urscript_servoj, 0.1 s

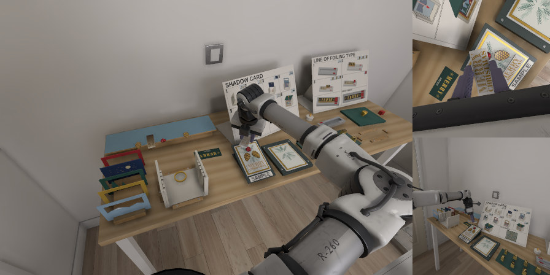R joints 88 95 -90 97 -100 81 60, 694 -385 125, 19 -23 -96, -76 -64 0, 30. Torso joints 646. Camera 247 -31 624, 69 -28 -67, -37 -93 0
servoj([1.5282, 1.6617, -1.5702, 1.6880, -1.7407, 1.4081, 1.0519])
rq_move(185)
set_torso([0.646])

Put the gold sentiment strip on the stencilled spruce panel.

servoj([1.5912, 1.6455, -1.5797, 1.6584, -1.7787, 1.4311, 1.1106])
rq_move(199)
set_torso([0.648])
